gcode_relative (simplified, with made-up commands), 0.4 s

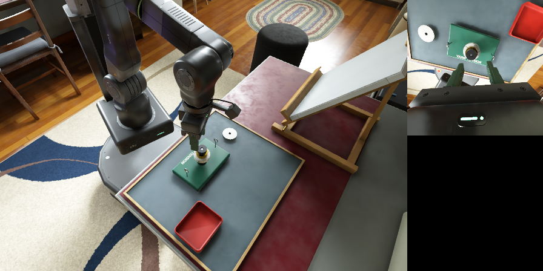R 469 70 163, 0 0 -100, 64 -77 0, 48. Camera 797 -129 670, -51 34 -79, 54 84 1

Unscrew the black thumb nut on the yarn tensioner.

G91 G1 X-0.1 Y-0.5 Z-16.3
